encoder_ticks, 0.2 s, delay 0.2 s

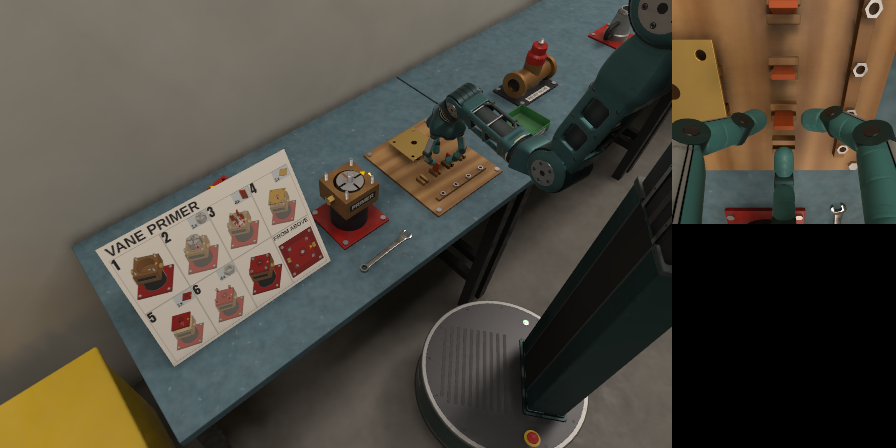R joints 48 4 88 -17 -56 -153, 319 -304 63, 0 0 -100, -34 94 0, 35, tips 0 -26 152, 22 13 152, -22 13 152. Torso joints 831. Base. Camera 395 659 950, 14 -60 -78, -98 -19 -2
2593,2091,3054,1856,1416,308,35,0,-26,152,22,13,152,-22,13,152,831,0,0,2048

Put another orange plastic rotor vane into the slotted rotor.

2593,2095,2999,1844,1465,328,23,0,-21,152,16,10,152,-16,9,152,831,0,0,2048
